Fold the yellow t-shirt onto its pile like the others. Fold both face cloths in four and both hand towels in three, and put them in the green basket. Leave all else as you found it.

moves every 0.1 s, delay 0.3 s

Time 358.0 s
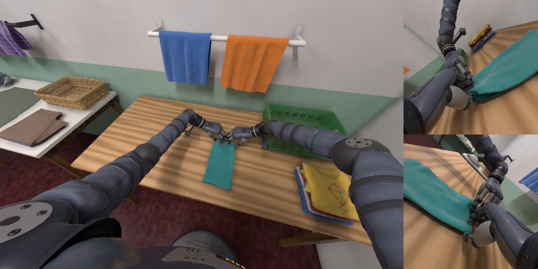C548 R543650368480597512405478522024t515527624i521566625m504566625r487567622l473569609e593568295 L522647372539592496412539526003t517459622i521439625m504440624r488444622l472442609e450600314 E514548

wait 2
R500501500
R500502500
R499503500
R499503500t500503500i500497500m500497500r500497500l500497500
R499503501t501506499m500498499r500494500l500494500
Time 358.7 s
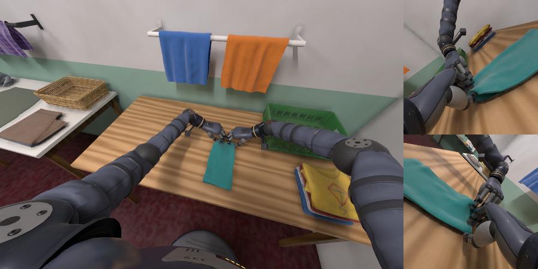C548 R543650368480597512405478522024t515527624i521566625m504566625r487567622l473569609e593568295 L522647372539592496412539526003t517459622i521439625m504440624r488444622l472442609e450600315 E514548

R498503501t501511498i500494499m500497499r500494500
R498503500t501515496i500492498m500496499r500495500l500496500
R498502500
Rt500508497i500494498m500496499r500498500l500497500
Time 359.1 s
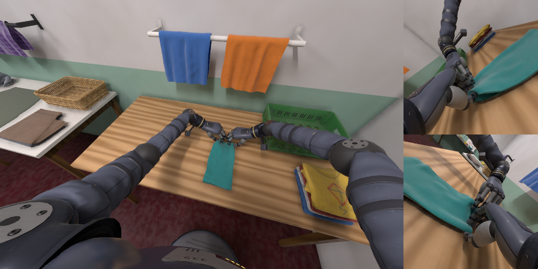C548 R542651368480597512405478522018t515531624i521564625m504564625r487563622l473565609e592569296 L522647372539592496412539527003t517459622i521439625m504440624r488444622l472442609e450600315 E514548

R499502501t500505498r500498500
Ri500495499r500498500l500498500
R499502500t500505499m500498500
Rl500499500
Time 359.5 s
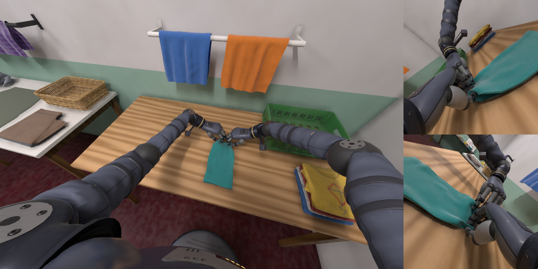C548 R542652368480597512405477522004t517541621i521560624m504561624r487559622l473561609e591570296 L522647372539592496412539526003t517459622i521439625m504440624r488444622l472442609e450600315 E514548

R500503501t500506498i500495499m500498500r500499500l500499500
Rt500507498m500497500r500498500l500498500
Ri500494498m500497499
hold
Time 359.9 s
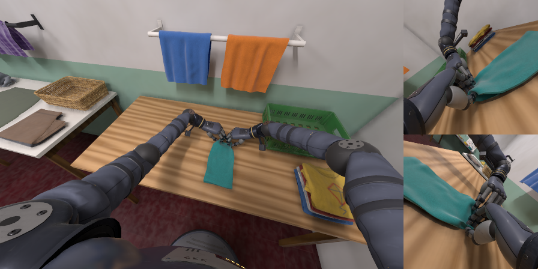C548 R541652369480597512405477522003t517541622i521559624m504560624r487557622l473559609e591570296 L522647372539592496412539527003t517459622i521439625m504440624r488444622l472442609e450600315 E514548

Rt499508497m500497499r500499500l500499500
R501502500
R501498498502500499500 L500498500502500501500
R502493497504500499500i499493498 L499494498504499501500
R502486494506500499500 L499490495506498501500
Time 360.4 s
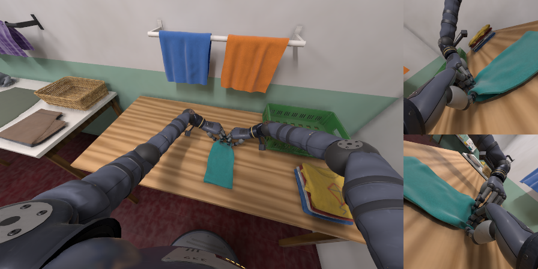C548 R541652369479597512405477522002t517541622i521559625m504558624r487555622l472557609e591570296 L522647372539592496412539527003t517459622i521439625m504440624r488444622l472442609e450600315 E514548

R501480492509500499500r500499500 L499488493508498501500
R501479490510499499500l500499500 L498486491510499500500
R500481489510499499500 L497486490511499500500
R498482488512500498500m501498499 L496487489512499498500
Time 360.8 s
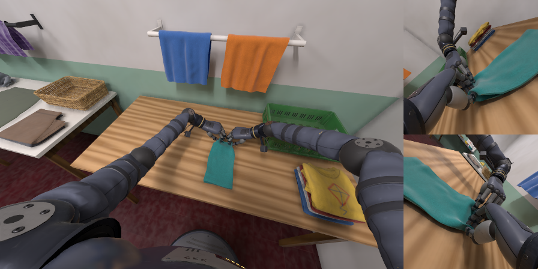C548 R542646367481596521405477520002t517541622i521559625m504557624r487555622l472557609e599564292 L522643371537593506410534528004t517459622i521439625m504440624r488444622l472442609e443604311 E514548

R497483486513500497500t500508497 L496487487513500497500
R496484484513500497500 L496486484513500497500
R496485483512500497500 L496486483512500496500
R497489486509499497500 L496489486509501497500
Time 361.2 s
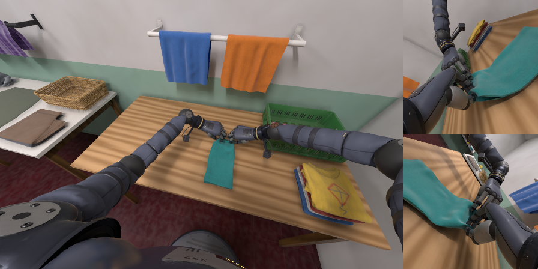C548 R541638362484591538404476515002t517541622i521559625m504557624r487554622l472556609e609558286 L521637367539589523410530533004t517459622i521439625m504440624r488444622l472442609e434609305 E514548

R497493491506499498500 L497493491506501498500
L499497497503500499500
hold
L500500500
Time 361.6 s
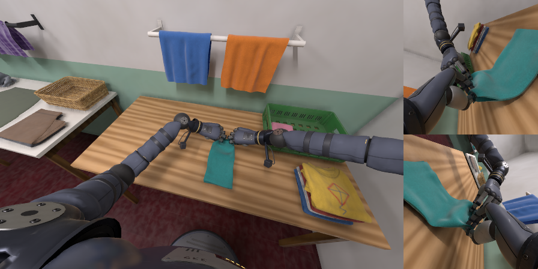C548 R540632357487585551403478511002t517542622i521559625m505557624r487554622l472556609e615555281 L520632361542583536412529538004t517459622i521439625m504440624r488444622l472442609e427613300 E514548

R500500499
R500499498501500500500 L499499498
R498497493503500500500 L498497493503500500500e491500497
R497494487506500499500 L496495487506499500500
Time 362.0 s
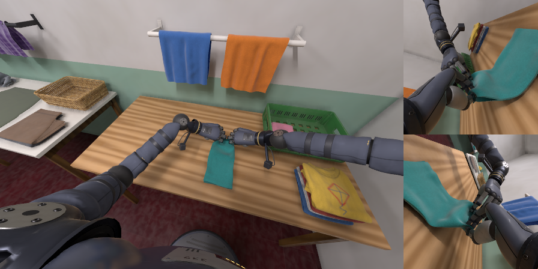C548 R540632356487585551403478511002t517542622i521559625m505557624r487554622l472556609e615555281 L520632361542583537412528538003t517459622i521439625m504440624r488444622l472442609e426613299 E514548

R495491480510500497500 L494493480510499499500
R494490473512500497500 L492492474513498499500
R493493471513500497500 L492493471514498499500
R493497471513500497500 L492496471514498499500
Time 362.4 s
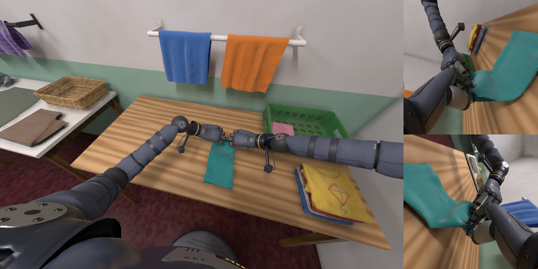C548 R538630351488580559403479509002t517542622i521559625m505557624r487554622l472556609e619554277 L518630356542579544412525539004t517459622i521439625m504440624r488444622l472442609e421614295 E514548

R493500471513499497500 L492500472513498499500
R493503472513499497500 L492503472513498498500
R493507471513499497500 L493506471513498498500
R493510471513499497500e504523486 L493509471513498499500
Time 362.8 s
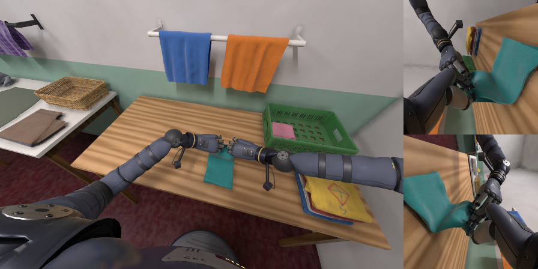C548 R535627339491567574402481505002t517542622i521559625m505557624r487554622l472556609e624559270 L515627344541567561410518541004t517459622i521439625m504440624r488444622l472442609e411617283 E514548

R494512472513500497500 L493511472513499498500e488506459
R494514473513500497500 L493513473513499498500e488504459
R494516475513499496500 L493515475514498498500
R494517476514500496500 L494517477515498497500m500503499
